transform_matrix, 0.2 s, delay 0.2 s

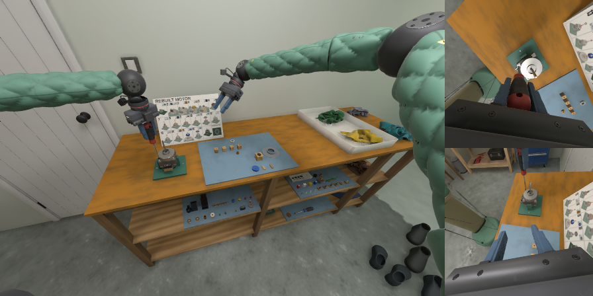R 819 75 1161, -46 55 -70, 77 64 0, 50. L 660 360 1103, 0 0 -100, 87 -49 0, 33. Camera 150 10 1460, 78 6 -63, 7 -100 0
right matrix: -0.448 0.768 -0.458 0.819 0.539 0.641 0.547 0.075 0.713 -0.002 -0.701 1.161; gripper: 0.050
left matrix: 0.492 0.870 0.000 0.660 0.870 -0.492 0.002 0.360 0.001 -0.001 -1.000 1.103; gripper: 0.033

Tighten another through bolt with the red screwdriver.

right matrix: -0.447 0.769 -0.456 0.818 0.540 0.639 0.548 0.075 0.713 -0.001 -0.701 1.162
left matrix: 0.800 0.600 0.002 0.659 0.600 -0.800 0.000 0.360 0.002 0.001 -1.000 1.096; gripper: 0.018
